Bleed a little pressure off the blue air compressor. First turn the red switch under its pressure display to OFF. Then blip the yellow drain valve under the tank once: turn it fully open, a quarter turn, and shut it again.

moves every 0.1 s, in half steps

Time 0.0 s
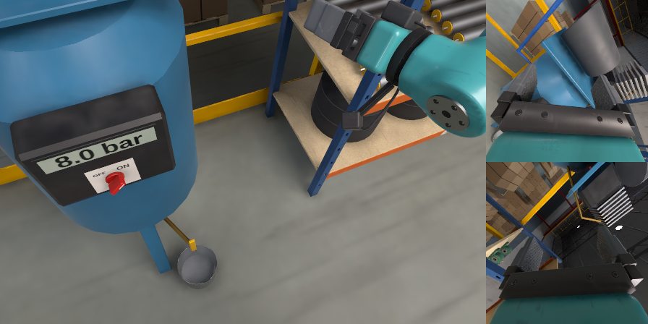C561 R536587356439520577426450455094 L403576312446517582557436551094

hold
R491508495499498494500
R479524489498492486500
R464540478498486476500
R452552471500480464495
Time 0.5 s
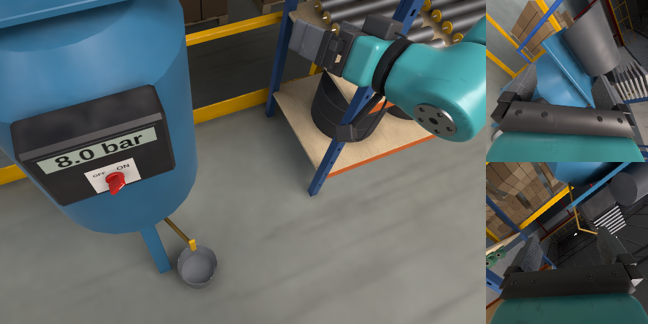C561 R531593352437529572424460449090 L403576312446517582557436551094

R446560466500478454500
R441566462502474448496
R445560463505476451500
R456548471506480459500
R465538476507484465500
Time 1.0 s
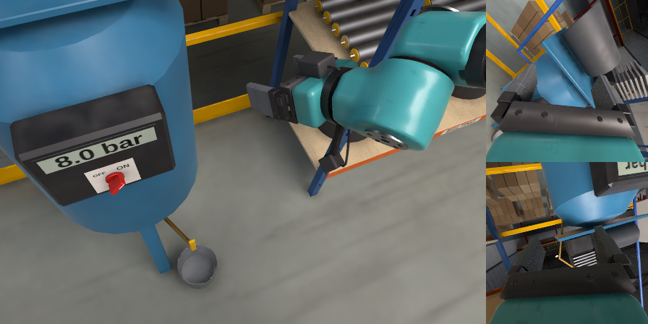C561 R518608344441553561426495433085 L404576312446517582557436551094

R465540476510484465496
R461546472513480457500
R458550470516478449495
R456552469519476446500
R456550469523476447496
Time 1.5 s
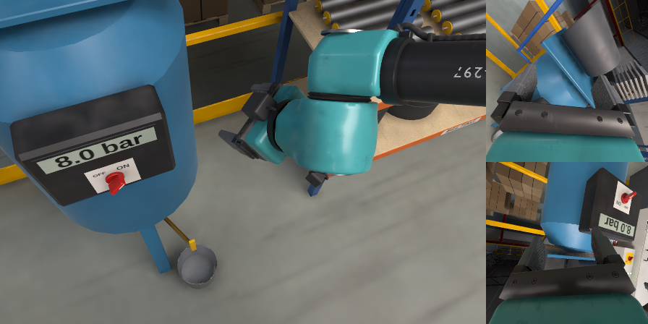C561 R507621337456567559448535422072 L404576312446517582557436551094

R458550470526476447500
R458546473527476448495
R460544474529478449500
R460544474529478452496
R457544474532476452500
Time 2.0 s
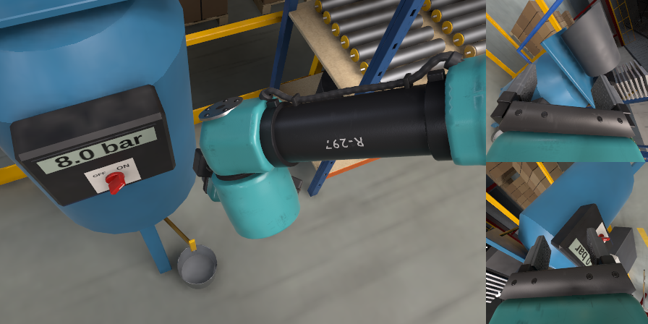C561 R495633329474566570491571430063 L403576312446517582557436551094

R458542475535476454496
R457542474537476455500
R455542476537478458495
R451546475540476458500
R451546475542476459496
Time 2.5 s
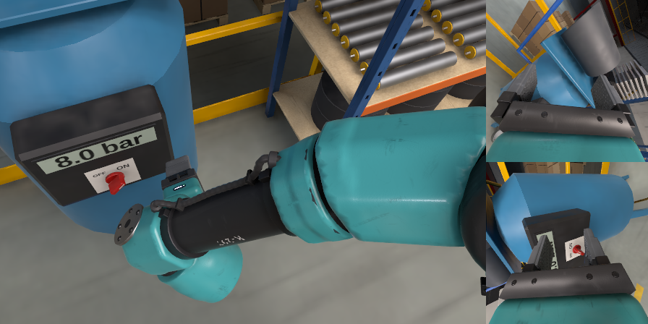C561 R483645323480547586537585462050 L403576312446517582557436551094

R448546473544474463500
R440550469544472466497
R433554469547474468500
R429556471548474474500
R431554478542478482500
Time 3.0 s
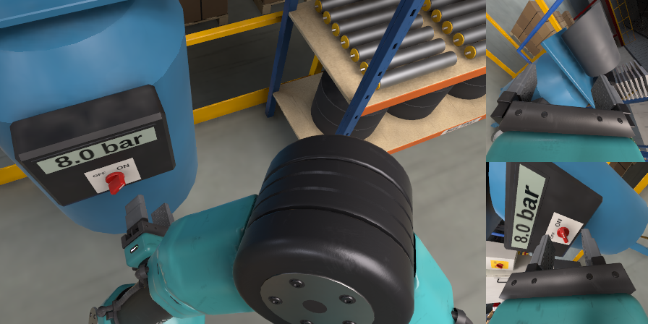C561 R465659315467516593565576510047 L404576312446517582557436551094

R439546488536484490500
R450534502527490498500
R469520511517496501497
R485510509509498502497
R496502502
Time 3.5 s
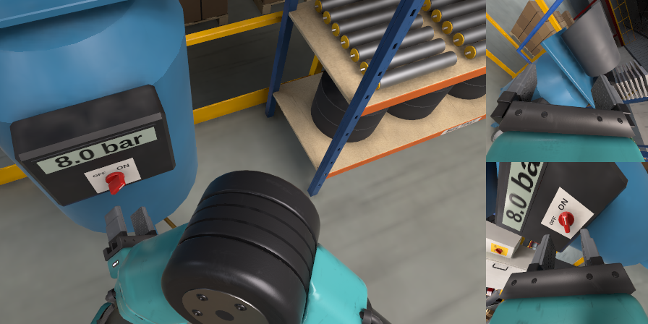C561 R456665316461500592565571528044 L404576312446517582557436551094

hold
hold
hold
hold
R495498514500500500494
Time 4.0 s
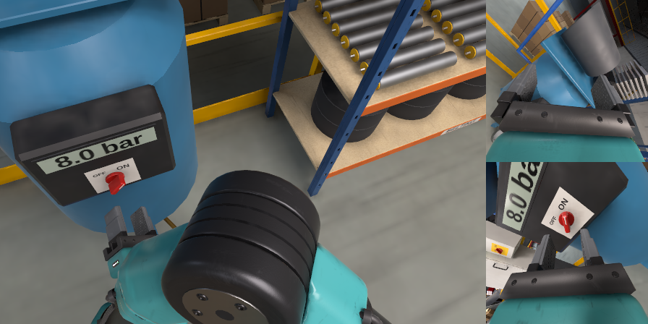C561 R456665316461500592565571528044 L403576312446517582557436551094

R488498529500500500487
R483498542
R479498547500500500493
R480498545
R485500536
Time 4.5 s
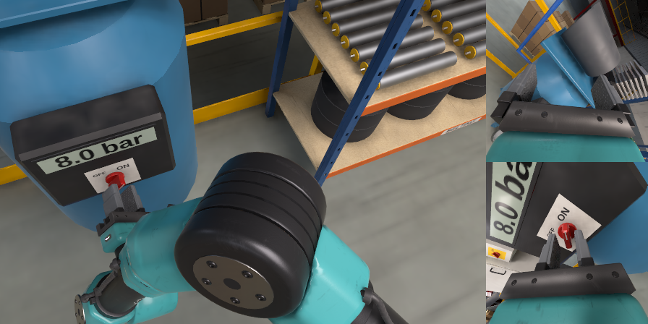C561 R451665328462500592565571527027 L404576312446517582557436551094

R489500527
R492500517
R495500509
hold
hold
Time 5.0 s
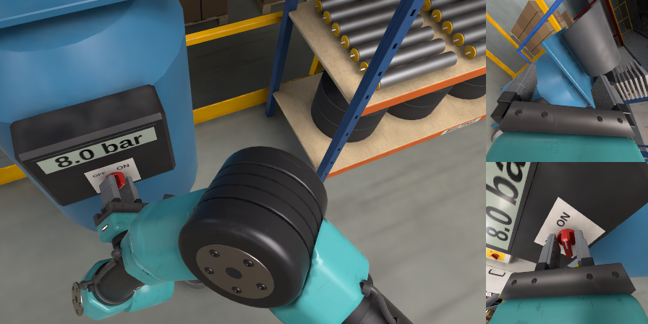C561 R449665331461500592565571527027 L403576312446517582557436551094

R500500500500500500481
hold
hold
hold
hold
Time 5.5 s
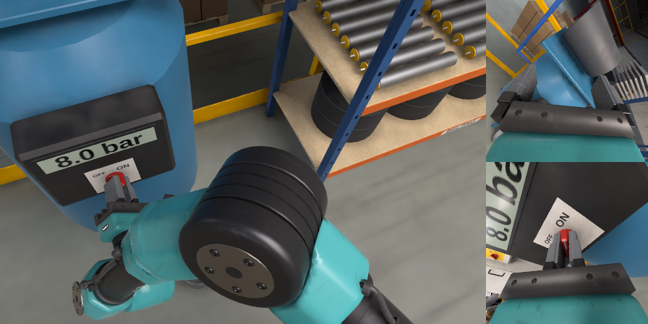C561 R449665331462500592565571527011 L404576312446517582557436551094

hold
R500498500500500500497
hold
hold
hold
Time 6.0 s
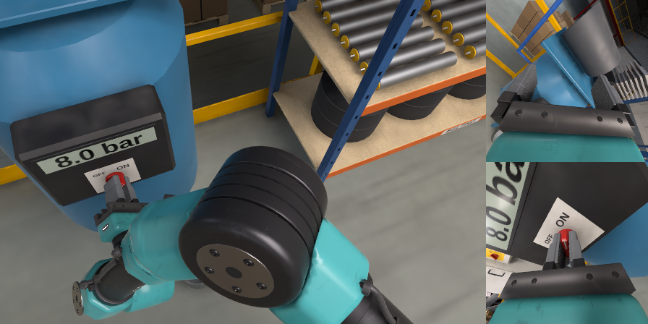C561 R449665331462500592565571527011 L403576312446517582557436551094

hold
hold
hold
hold
hold
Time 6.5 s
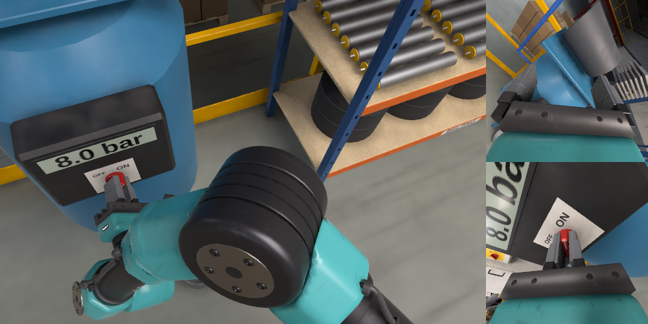C561 R449665331462500592565571527011 L403576312446517582557436551094

R498498499509500479500
R498498499518500453500
R498498499528500431500
R500496500536500414500
R500496500539500406500
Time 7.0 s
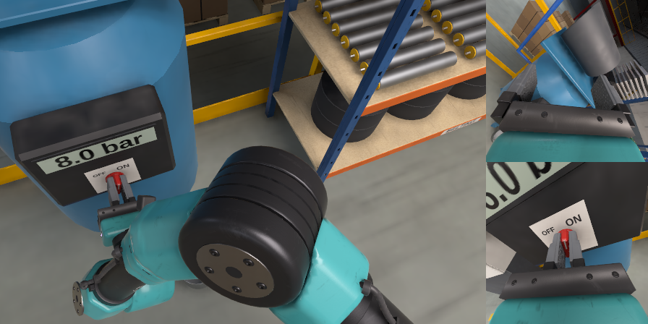C561 R449665331461500592591516538011 L403576312446517582557436551094

R498496499540500402500
R498496499539500404500
R498496499537500410500
R498496499530500428500
R498496499523500444500
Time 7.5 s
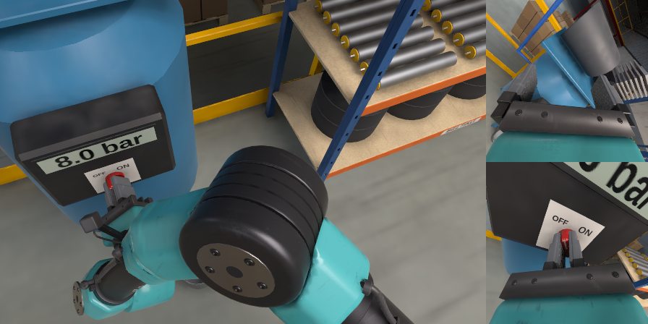C561 R449665331461500592574440531011 L403576312446517582557436551094

R498498499513500470500
hold
R498498499501500498500
hold
hold
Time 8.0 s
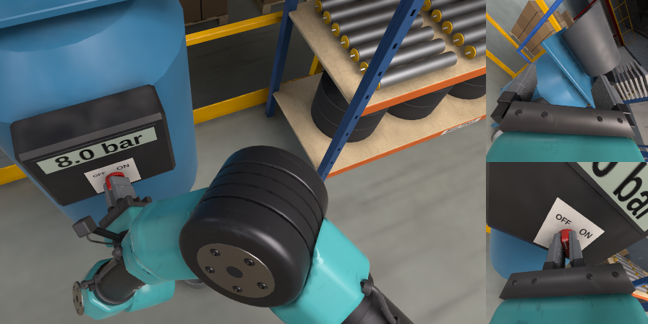C561 R449665331461500592565429527011 L403576312446517582557436551094

R500500500500500500500
hold
hold
hold
R500500500500500500521
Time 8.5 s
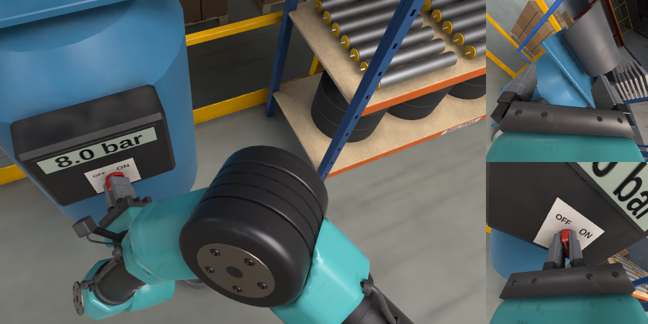C561 R449665331461500592565429527011 L403576312446517582557436551094

hold
hold
hold
hold
R507502485
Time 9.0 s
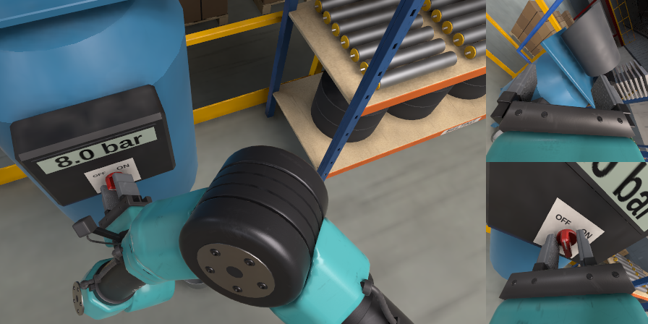C561 R450665331461500592565429527032 L404576313446517582557436551094

R516504467
R528516451496500502500
R539534439490498503503
R548560438485496503500
R556586447481498505504
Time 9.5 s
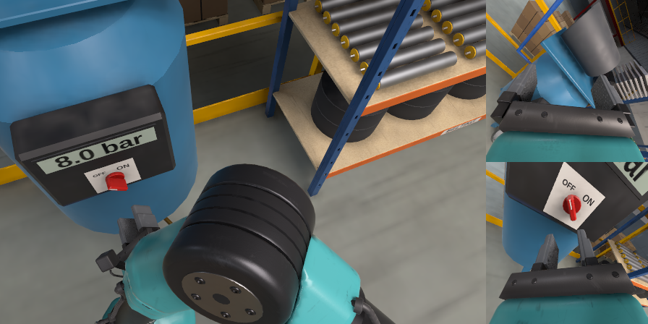C561 R459675316459507591566433535037 L403576312446517582557436551094

R556604463476498505500
R550610478475498506503
R547616491472498506500
R544618499472498506503
R541620506471498505500
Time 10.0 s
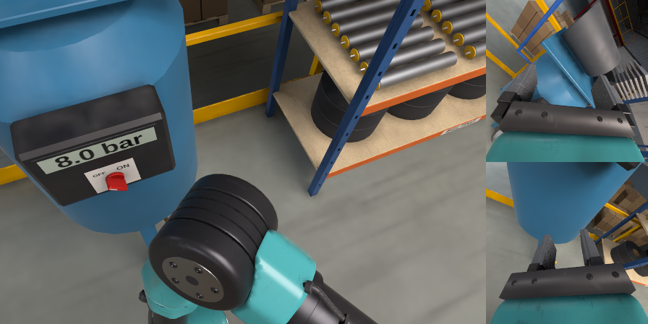C561 R472703312457524587569446549043 L404576312446517582557436551094

R535620510469498504503
R533622516468500506500
R531622519468502506504
R529620522469502504500
R526618525469502504503
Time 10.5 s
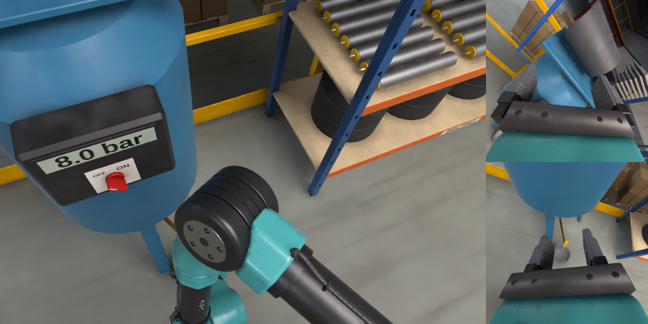C561 R481739317456548576571468562053 L403576312446517582557436551094

R524622528468504503500
R518618532469504504500
R516618535470504502500
R512616537472504501504
R507616540473504502500
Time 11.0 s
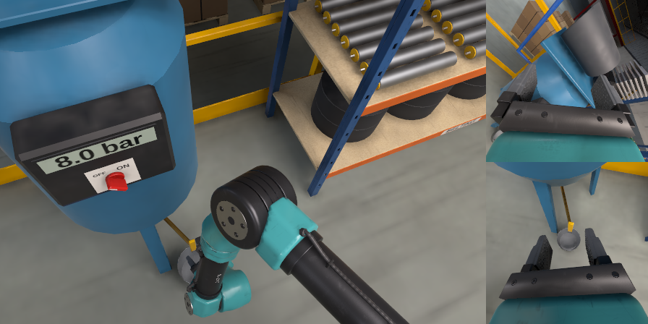C561 R485772327457566562575488565057 L404576312446517582558436551094

R500614543473504502500
R494600541477504500500
R488584539483504499500
R486562532487504500500
R487544523492502501500
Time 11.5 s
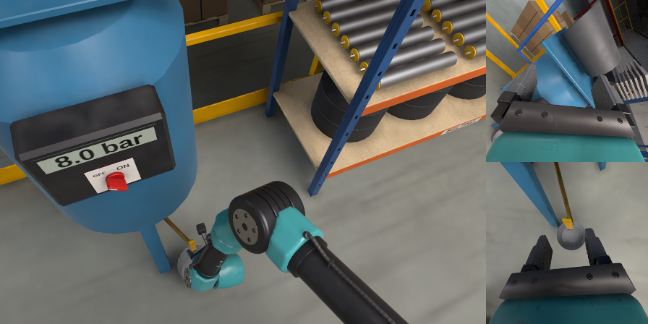C561 R483795337458575552577499563057 L404576312446517582557436551094

R490524513
R496508505498500499500
R499498502
hold
R500500500500500500494
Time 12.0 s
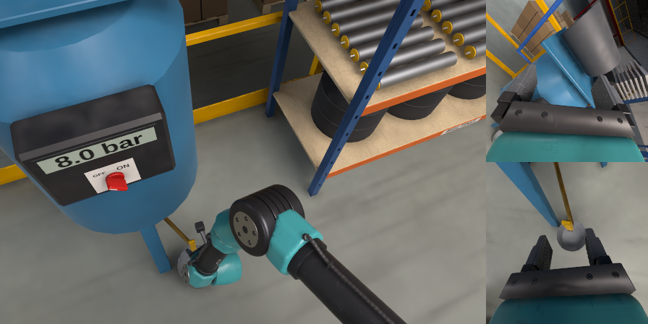C561 R482797338459576551577500563057 L403576312446517582557436551094

R495510506
R489520511500500500492
R484532518
R479538524500500500496
R480538525
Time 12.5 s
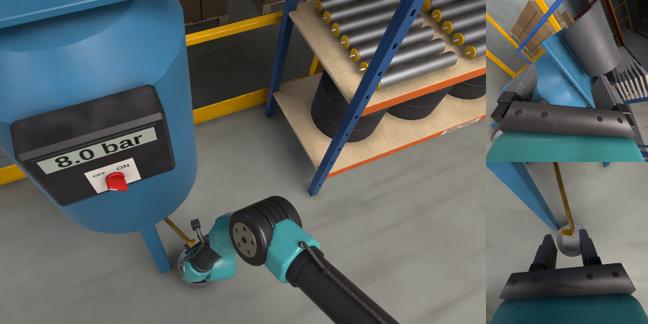C561 R478804342459576551577500563040 L403576312446517582557436551094

R484530521
R488524516
R490518510
R495510506
hold
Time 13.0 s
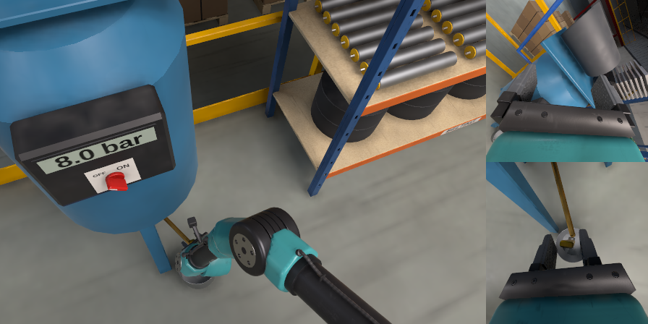C561 R475809346459576551578500563040 L403576312446517582557436551094

hold
R498500499500500500475
hold
hold
hold
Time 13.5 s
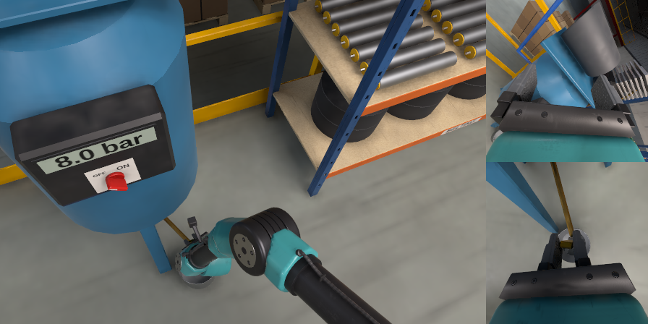C561 R475809346459576551578500563022 L404576313446517582557436551094

hold
hold
L500500500
hold
hold
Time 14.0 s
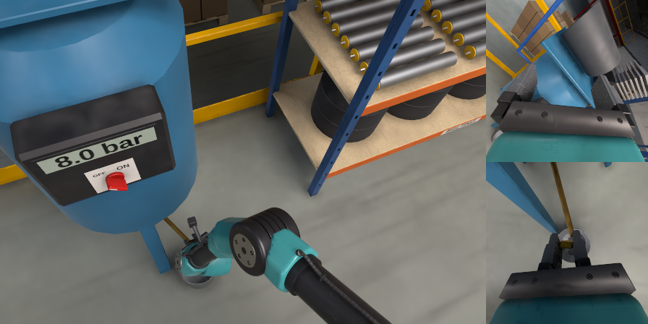C561 R475809346459576551578500563021 L404576312446517582557436551094

R509500502490512510506
R520502507479528521500
R529504512467544533500
R535508514461556538500
R536514515460562540500
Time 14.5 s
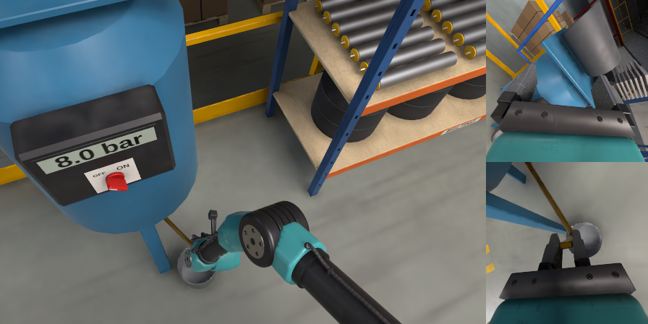C561 R482811349458577547590533527021 L404576312446517582558436551094

R536518515457562540500
R535522514457562540500
R535528514458564541506
R533536513460564540500
R530544513461560538500
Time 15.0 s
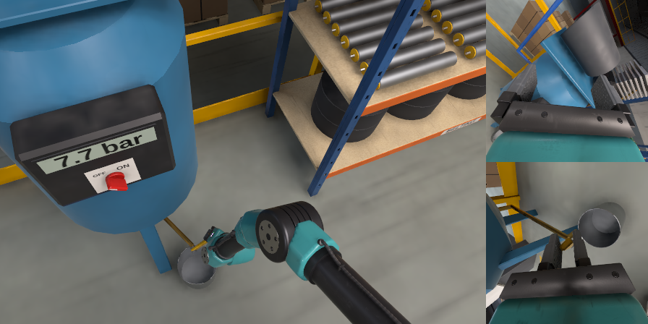C561 R491817352456579543573560466022 L404576312446517582558436551094

R526554512463556535500
R521560509468552531500
R512552504478540526500
R504542501485528519500
R501528498493518512506
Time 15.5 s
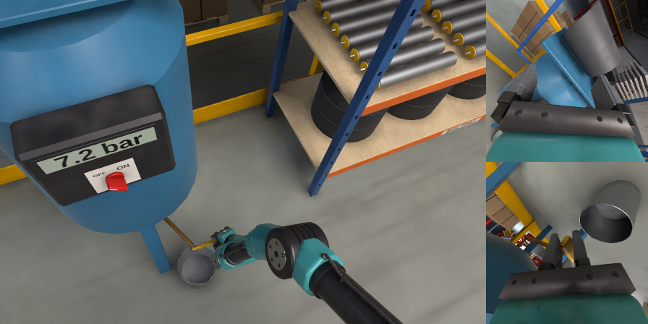C561 R496831354452578541533559426021 L403576312446517582557436551094

R498518499497512508500
R498510499
hold
hold
hold
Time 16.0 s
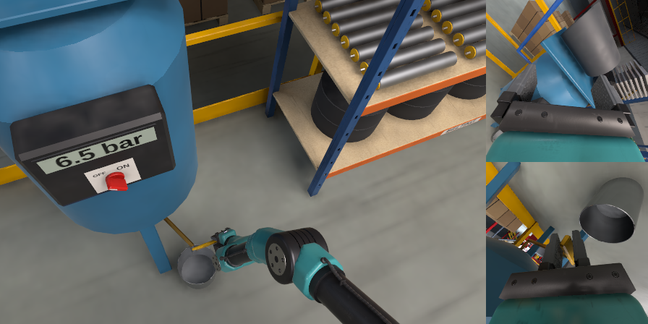C561 R496833354452578541529558424020 L404576312446517582557436551094

hold
R498484499508492493500
R497466498514480485500
R489446494521466479500
R479434491529452472500
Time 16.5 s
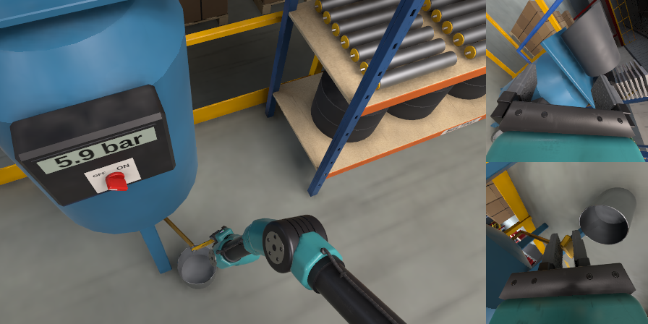C561 R495825354455579542551561439020 L404576313446517582557436551094

R469434488536440467500
R463444486540436465500
R461456485544432463500
R461466485543432460506
R458472485545430459506
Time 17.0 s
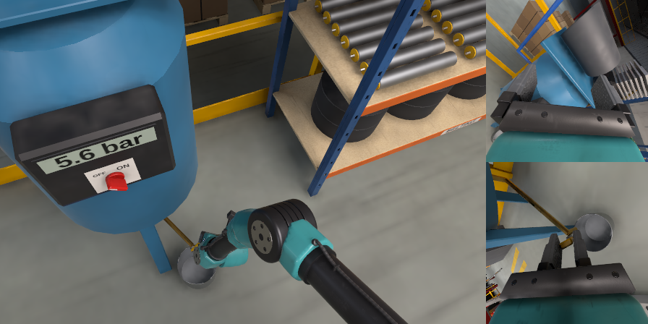C561 R486812349458579545589546503022 L404576313446517582557436551094

R458478485545430459500
R455484486545430459500
R456490489543434460506
R460494492536446467500
R469498494525462477500
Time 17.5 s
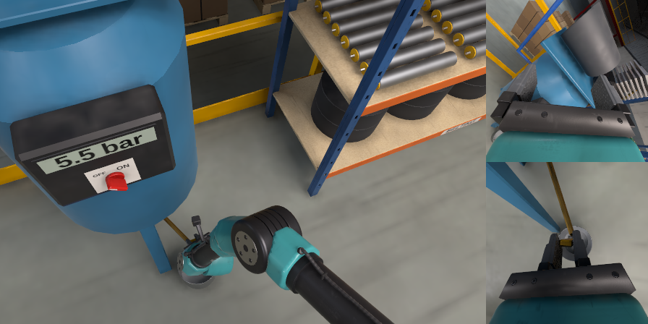C561 R476809346459576550579502562021 L403576312446517582557436551094

R481498495514478488500
R491500498505490496506
hold
L500500500
hold
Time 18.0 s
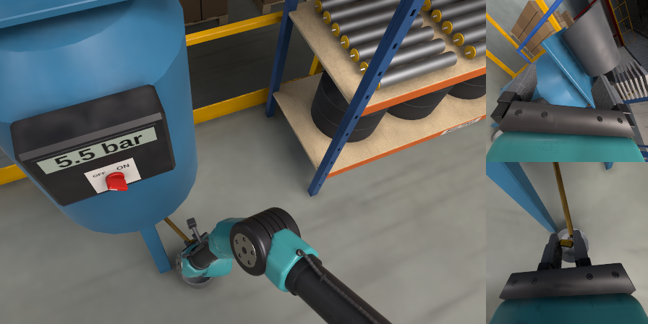C561 R476809346458575551575497566022 L404576313446517582557436551094

L500500500
hold
hold
R500500500500500500500
hold
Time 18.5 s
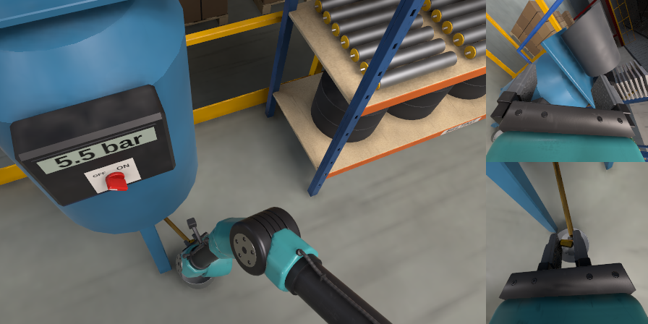C561 R476809346458575551575498566022 L403576312446517582557436551094

hold
R498500499 L500500500
R500500500500500500500
hold
hold
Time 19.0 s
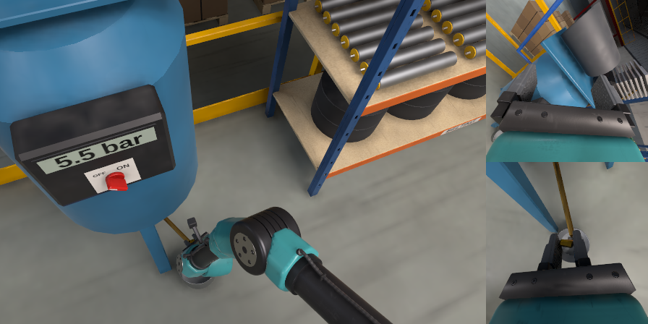C561 R476809346458575550576499566022 L403576312446517582558436551094

hold
R500500500501500498524
hold
L500500500
hold
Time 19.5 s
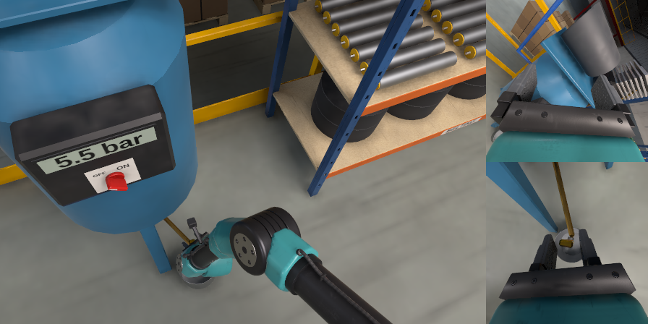C561 R476809346458575551575498566044 L403576312446517582557436551094

R500500500
hold
R501498498500500500506
R503486490501496498500
R503474480501494496510
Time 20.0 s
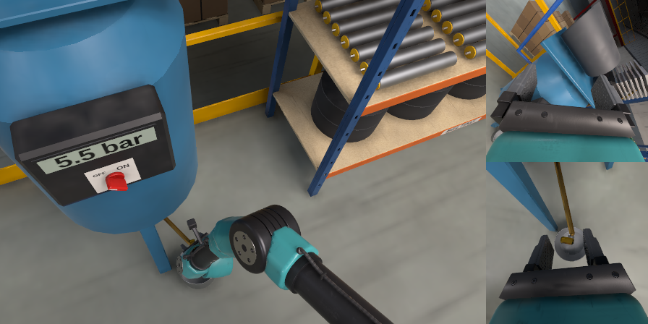C561 R476807344458576550574497567056 L403576312446517582557436551094

R512460469498496496500
R523450457495496496516
R529438446491492495500
R528430434486488492518
R525430428481484488500
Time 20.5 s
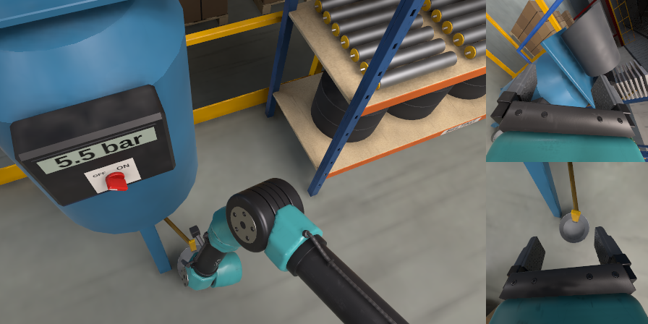C561 R482791329459582540569498573089 L403576312446517582557436551094

R521440430481482488509
R514456445485486491500
R510470460487490490500
R505486481494494495500
hold
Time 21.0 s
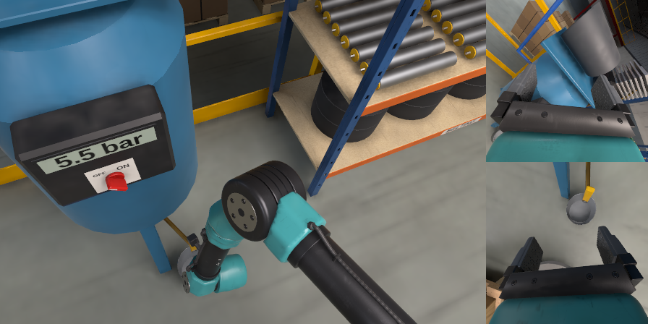C561 R485783318461588528561502579094 L403576312446517582557436551094

hold
hold
hold
hold
hold
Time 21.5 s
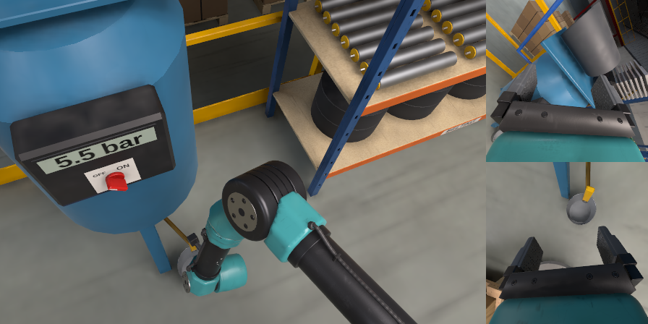C561 R485783319461588528561502579094 L403576312446517582557436551094

R499502502
hold
R500500500
hold
hold
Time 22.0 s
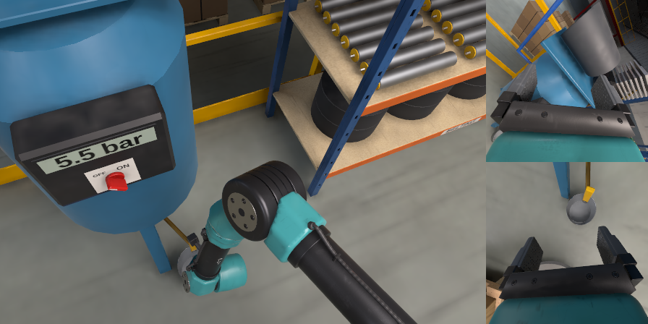C561 R485783319461588528561502579094 L403576312446517582557436551094

hold
hold
hold
hold
hold
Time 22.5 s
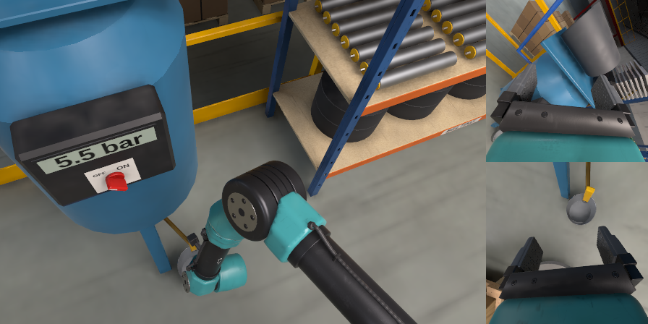C561 R485783319461588528561502579094 L403576312446517582557436551094

hold
hold
hold
hold
hold
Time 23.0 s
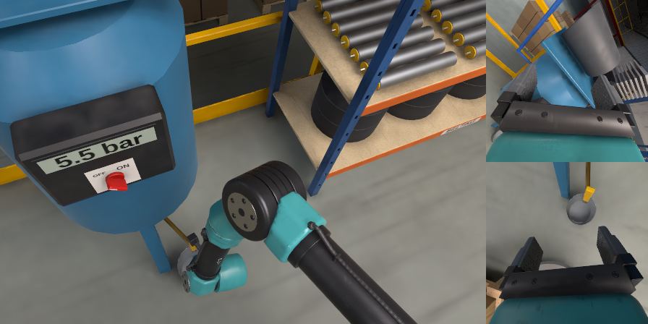C561 R485783319461588528561502579094 L403576312446517582557436551094

hold
hold
hold
hold
hold
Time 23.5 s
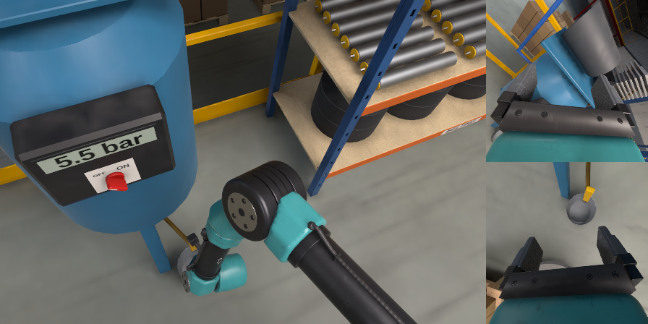C561 R485783319461588528561502579094 L403576312446517582557436551094

done
